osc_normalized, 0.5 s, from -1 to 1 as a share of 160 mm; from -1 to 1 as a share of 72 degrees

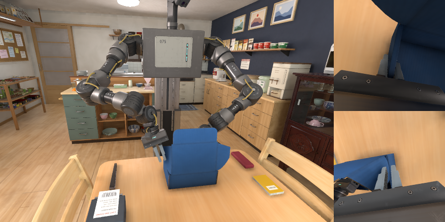R 494 -106 853, 24 32 -92, 8 -95 -31, 11. L 465 148 732, 49 1 -87, 3 -100 0, 9. Base. Camera 1139 -186 1290, -94 14 -31, 14 99 2

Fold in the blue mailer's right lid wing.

[0.045, 0.388, -0.002, -0.062, -0.169, -0.038, 0.79, 0.000, 0.000, 0.000, 0.000, 0.000, 0.000, 1.00, 0.000, 0.000, 0.000]
